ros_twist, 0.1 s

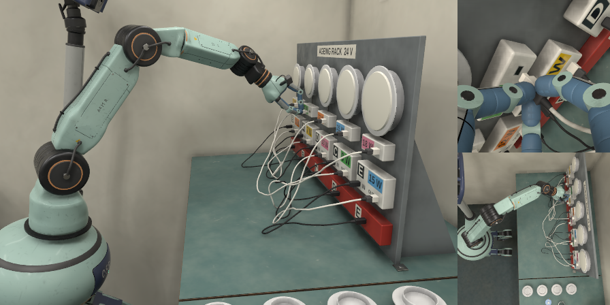R 664 259 1044, 75 0 -67, -67 1 -75, 5, tips 0 -7 141, 12 3 144, -12 4 144. Base. Camera 349 -893 1252, 6 96 -29, 100 -7 -4

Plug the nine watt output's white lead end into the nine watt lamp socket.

twist: {linear: {x: 0.011, y: -0.001, z: -0.002}, angular: {x: 0.01, y: 0.09, z: -0.09}}
gripper: {position: 0.002}
thumb: {thumb_x: 0.000, thumb_y: 0.000, thumb_z: 0.000}
index: {index_x: 0.000, index_y: 0.000, index_z: 0.000}
middle: {middle_x: 0.000, middle_y: 0.000, middle_z: 0.000}
cmd_vel: {linear: {x: 0.000, y: 0.000}, angular: {z: 0.00}}
